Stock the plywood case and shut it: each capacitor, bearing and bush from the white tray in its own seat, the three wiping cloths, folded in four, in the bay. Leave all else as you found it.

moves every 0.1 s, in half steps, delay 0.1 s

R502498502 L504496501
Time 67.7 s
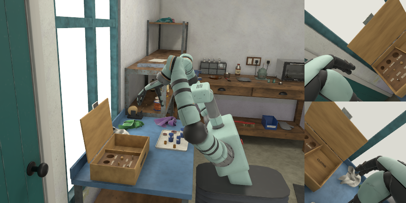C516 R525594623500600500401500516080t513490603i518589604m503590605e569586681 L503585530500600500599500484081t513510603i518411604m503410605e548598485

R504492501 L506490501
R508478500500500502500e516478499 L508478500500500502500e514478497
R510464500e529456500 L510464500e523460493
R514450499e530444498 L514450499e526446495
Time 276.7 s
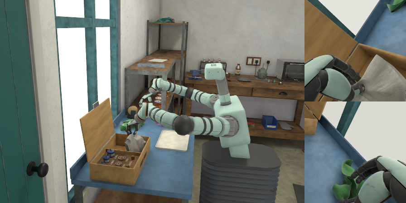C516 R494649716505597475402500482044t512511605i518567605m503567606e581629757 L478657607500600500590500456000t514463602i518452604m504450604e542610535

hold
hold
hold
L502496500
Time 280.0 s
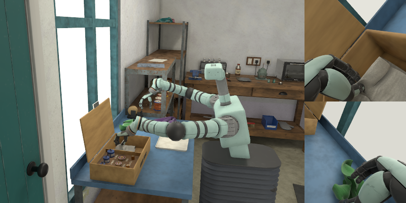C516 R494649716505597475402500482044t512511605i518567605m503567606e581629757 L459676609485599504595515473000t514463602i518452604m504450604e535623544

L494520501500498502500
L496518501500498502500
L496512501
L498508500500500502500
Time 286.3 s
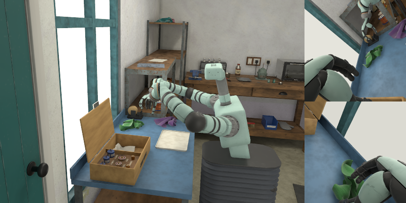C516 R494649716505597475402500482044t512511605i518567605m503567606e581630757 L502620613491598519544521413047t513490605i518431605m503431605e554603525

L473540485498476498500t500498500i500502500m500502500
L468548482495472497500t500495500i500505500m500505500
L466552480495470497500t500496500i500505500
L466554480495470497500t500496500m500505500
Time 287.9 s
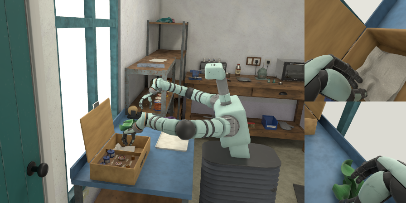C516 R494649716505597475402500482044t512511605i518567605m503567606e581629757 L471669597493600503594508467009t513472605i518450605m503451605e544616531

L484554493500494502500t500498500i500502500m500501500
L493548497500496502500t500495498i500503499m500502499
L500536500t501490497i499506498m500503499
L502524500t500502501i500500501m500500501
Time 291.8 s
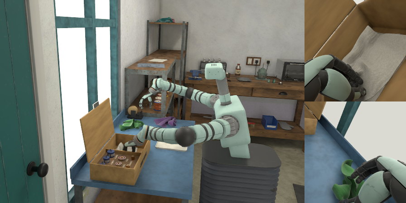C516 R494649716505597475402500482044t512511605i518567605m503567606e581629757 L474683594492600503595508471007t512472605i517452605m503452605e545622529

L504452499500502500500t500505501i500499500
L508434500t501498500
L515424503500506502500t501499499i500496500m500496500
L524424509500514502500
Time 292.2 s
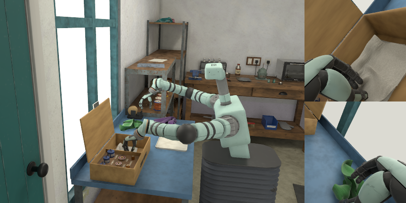C516 R494649716505597475402500482044t512511605i518567605m503567606e581629757 L475670594491600503594509468011t512474605i517451605m503451605e547616527

L531428512500518502500t500502499i500495500m500494500
L535430511503518504500t500504500i500495500m500495500
L535430513503520504500t500505500i500495500m500495500
L535430513502520502500t500506500i500494500m500494500
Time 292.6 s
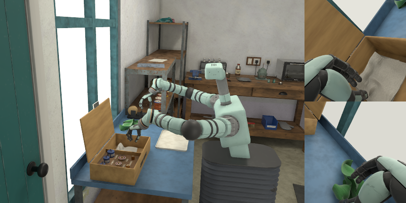C516 R494649716505597475402500482044t512511605i518567605m503567606e581629757 L482655597489599505589512455020t512477604i518445605m503444605e552611524

L535430513500520502500m500496500
L536432515502522502500t500506500i500494500m500494500
L536438517502524502500m500497500
L535444522503528504500t500505500i500495500m500495500
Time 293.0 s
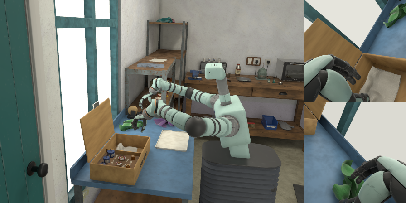C516 R494649716505597475402500482044t512511605i518567605m503567606e581629757 L489641601489599508580514441032t512483604i518438605m503438605e555606523

L533446524505530503500t500504500i500496500
L534448526504532501500t500504500i500496500m500496500
L534450526502532502500t501504500i500496500m500496500
L534450526503532504500
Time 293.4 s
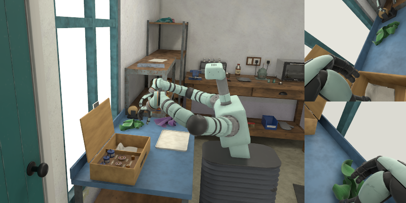C516 R494649716505597475402500482044t512511605i518567605m503567606e581629757 L496630607489599513563517424041t512487604i518434605m503434605e556605523

L531452524505530503500t500503500i500497500m500497500e494492509
L529458521504528501500e492490512
L524464518502522502500t500502500m500498500
L517472513502516502500
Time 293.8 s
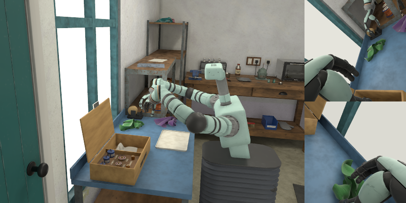C516 R494649716505597475402500482044t512511605i518567605m503567606e581629757 L502621612490598517546520414047t513490604i518431605m503431605e555602524

L512484508502510500500
Lt500501500
hold
hold
hold
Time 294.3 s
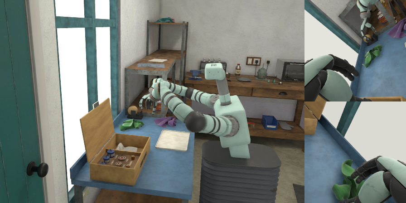C516 R494649716505597475402500482044t512511605i518567605m503567606e581629757 L503619613491598519542521412048t513491604i518431605m503430605e554602525

L492510500500494500500t500498500i500501500m500502500
L482524500500486500500t500495500i500503500
L471538500500480500500t500498500i500502500
L463548499498476500500t500495500i500505500m500505500
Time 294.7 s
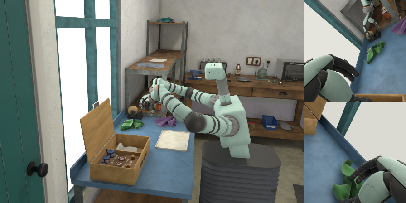C516 R494649716505597475402500482044t512511605i518567605m503567606e581629757 L499625613490598518550520416043t513488604i518433605m503432605e553604525

L461552500498474498500t500496500i500505500m500505500
L459552500500472500500t500496500m500505500
L459552500500472500500t500496500i500504500m500505500
L461554500498474500500t500496500i500504500m500505500
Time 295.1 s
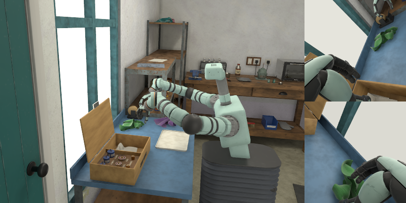C516 R494649716505597475402500482044t512511605i518567605m503567606e581629757 L490637613488598514566519428034t513484604i518438605m503437605e550606527

L461552500498474500500t500496500i500504500m500505500
L461552500498472500500t500494500i500506500m500505500
L459552500498472500500t500496500i500504500m500505500
L459552500500474500500t500496500i500504500m500505500
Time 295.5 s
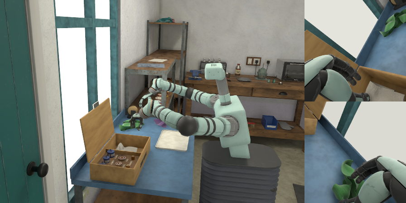C516 R494649716505597475402500482044t512511605i518567605m503567606e581629757 L480649613486598510580517442023t513479605i518444605m503444605e545610532

L462554502500476500500t500496500i500504500m500505500e475516527
L464554501498476500500t500496500i500504500m500505500e473522530
L464554503498478502500t500496500i500504500e472532532
L466556505500482502500i500501500m500501500e474532532
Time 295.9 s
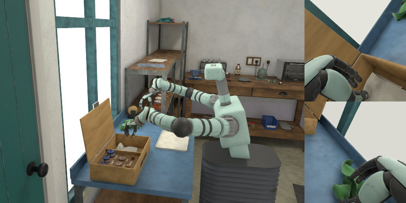C516 R494649716505597475402500482044t512511605i518567605m503567606e581629757 L471662613485599507589517457014t513475605i518448605m503449605e540615537

L468556504500484502500t500491498i500505499m500503499
L472556503500484500500t500498500i500501500m500501500
L482552502500490500500t500495498i500503499m500502499
L494548499500496502500t501490497i500506498m500503499
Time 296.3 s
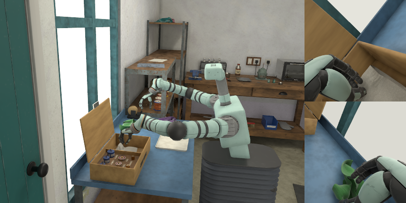C516 R494649716505597475402500482044t512511605i518567605m503567606e581630757 L465675614484599506593517467007t513470604i518451605m503451605e536622542

L500536500500498502500t500502501i500499501m500499501
L502524498i500498501m500498501
L504512499
hold
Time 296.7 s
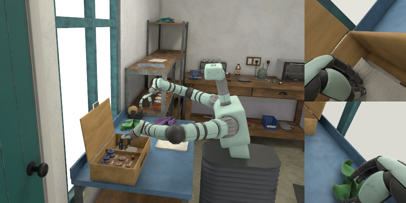C516 R494649716505597475402500482044t512511605i518567605m503567606e581629757 L465681614484598506593517468008t513470605i518451605m503450605e535626543

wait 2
L502498500
hold
L502500498
L502500498
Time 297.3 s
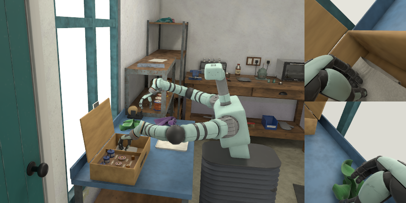C516 R494649716505597475402500482044t512511605i518567605m503567606e581630757 L465682614484598506593517468009t513471605i518450605m503450605e535626543

L502500500
L502500500
L502502500
hold
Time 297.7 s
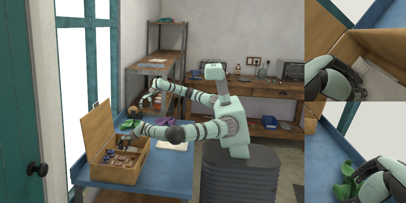C516 R494649716505597475402500482044t512511605i518567605m503567606e581630757 L465682614484598506593517468009t513471605i518450605m503450605e535626543

L498500500
L494500501
L492502500
L492502500
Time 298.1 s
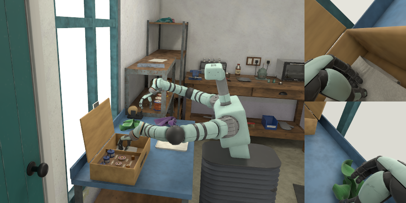C516 R495649716505597475402500482044t512511605i518567605m503567606e581630757 L464683614484598506593517468010t513472605i518450605m503450605e534627544

L492500500t499499499
L490500500
L490500500
L492498502
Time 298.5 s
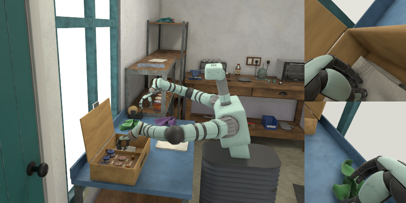C516 R494649716505597475402500482044t512511605i518567605m503567606e581630757 L461683614484599506593517468010t513472604i518450605m503450605e534627545

L492498502
L492498500t500499500
L494498499
Lt500498500
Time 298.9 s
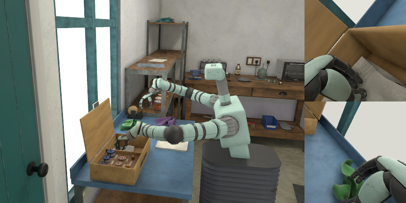C516 R494649716505597475402500482044t512511605i518567605m503567606e581630757 L459683615484599506593517468009t512472604i518450605m503450605e533627547

L500498500
hold
hold
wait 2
L504480499
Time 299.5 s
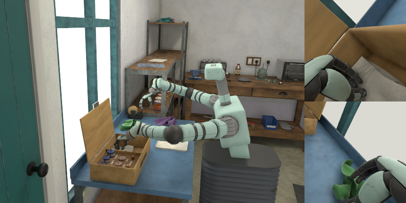C516 R494649716505597475402500482044t512511605i518567605m503567606e581630757 L459683615484598506593517468008t512471604i518450605m503450605e533627547

L504462499t501500500i500499500
L508444498t500501500
L513432495500502500500t500504500i500497500m500497500
L526430495500508498500
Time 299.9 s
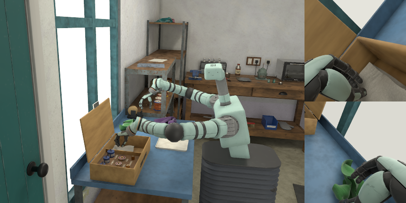C516 R494649716505597475402500482044t512511605i518567605m503567606e581629757 L460672615483598506593518467010t513471604i518449605m503449605e534622545

L535434493500512498500
L542438494500514498500t500504500i500496500m500496500
L546440493500514498500i500497500m500497500e518468478
L546440493500514498500t500505500i500495500m500495500e520468478
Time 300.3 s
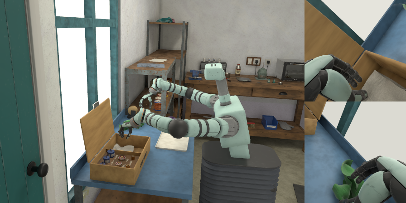C516 R494649716505597475402500482044t512511605i518567605m503567606e581629757 L469659613485599507589516458018t512476604i518445605m503445605e539615539

L546438493500516498500t500503500i500498500m500498500e520470480
L547440493499516496500t500506500i500494500m500494500
L547440491499516496500t500503500i500498500m500498500
L546442493500518498500t500506500i500494500m500494500
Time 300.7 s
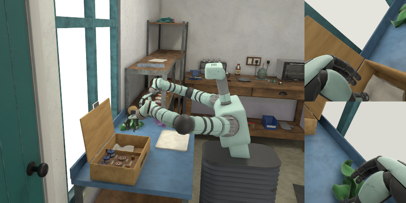C516 R494649716505597475402500482044t512511605i518567605m503567606e581629757 L479646612487599508584515448028t512481604i518440605m503440605e544608533

L544444495500520500500t500502500i500498500m500498500
L545448499502524500500t501505500i500495500m500495500
L543452500502528502500t501502500i500498500m500498500
L543452502502530502500t500505500i500496500m500496500
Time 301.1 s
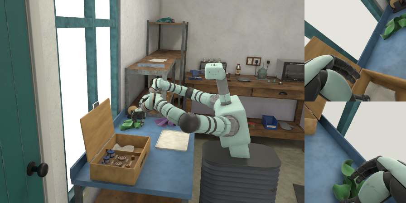C516 R494649716505597475402500482044t512511605i518567605m503567606e581629757 L488635612488599511573516434036t513485604i518436605m503436605e549605529

L543450502504530501500t500502500i500498500m500498500
L543450502504532501500t500504500i500496500m500496500
L543454502502530502500t500502500i500498500m500498500
L539458502502528502500t500504500i500497500m500497500
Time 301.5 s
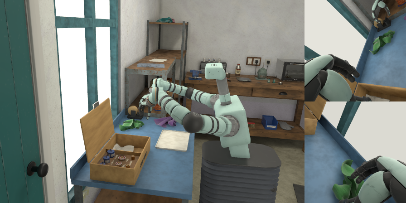C516 R494649716505597475402500482044t512511605i518567605m503567606e581629757 L497625613489598515556519419043t513488604i518433605m503433606e552603526

L533462502502524502500t500502500
L525470501502518502500t500502500i500498500m500498500
L518480500502512500500
L510488500502506500500t500501500
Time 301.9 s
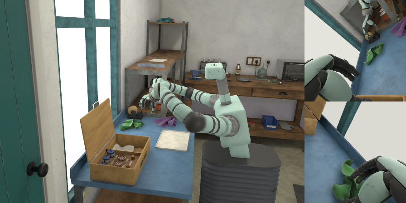C516 R494649716505597475402500482044t512511605i518567605m503567606e581629757 L503619613491598518543521412047t512490604i518431605m503431605e554603525

hold
hold
R493500493503496504500t501500500
R478504484508490509500t501501500i500499500m500499500
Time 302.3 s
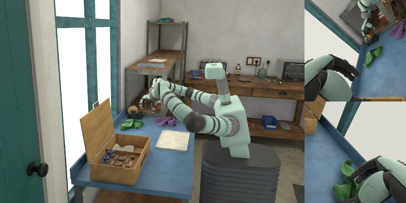C516 R494649715504597476402499480044t512511605i518567605m503567606e580630756 L503619613491598519542521412048t512491604i518431605m503430605e554603525

R467508476513484514500
R458512472515480515500t500501500
R455512470518478517500t500502500i500499500
R455512470518478517500i500499500m500498500
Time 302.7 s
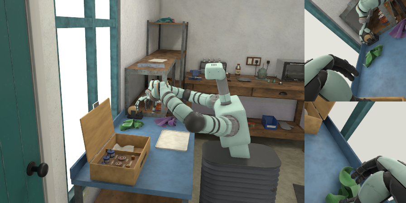C516 R484652710496599487406492466042t513512605i518566605m503567606e573633750 L503619613491598519543521412048t512491604i518431605m503430605e554603525

R458512472518478517500t500504499i500497499m500497499
R458512472518478519500t500502500i500498500
R455514470518480519500t500504500i500497500
R455514470516480517500t500499500i500501500
